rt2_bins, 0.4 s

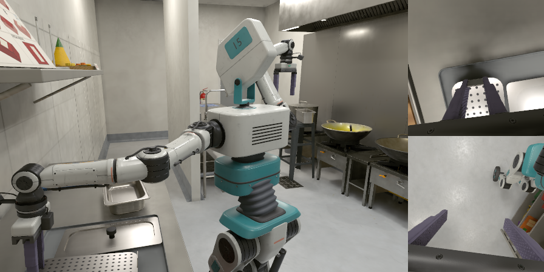R 234 -451 424, 0 0 -100, 0 100 0, 128. L -12 811 43, 3 7 -100, 93 -37 0, 32. Base. Camera -784 796 555, 80 -55 -23, -57 -82 -1

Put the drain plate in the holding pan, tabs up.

0 128 128 128 128 128 128 0 129 129 177 175 110 126 254 128 128 128
